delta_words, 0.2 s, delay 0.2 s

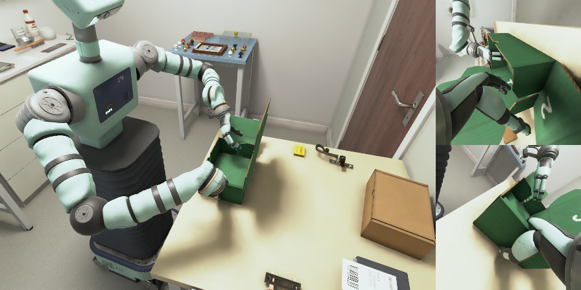R 12 661 544, 6 100 -3, 38 0 92, 11, tips 13 29 103, 18 52 104, 3 54 103. L 85 602 752, 71 70 -14, 20 0 98, 71, tips 13 10 103, 18 -74 105, 4 -74 105. Base. Camera 677, 1 63 77, 100 -1 0

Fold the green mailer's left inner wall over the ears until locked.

R left 1 down 8 tipaway 0 open 18t500490501i500509501m500506501 L left 2 up 42 away 33 tipaway 1 ccw 1 tipleft 16 close 21t500489502i500504500m500503500 B500500500
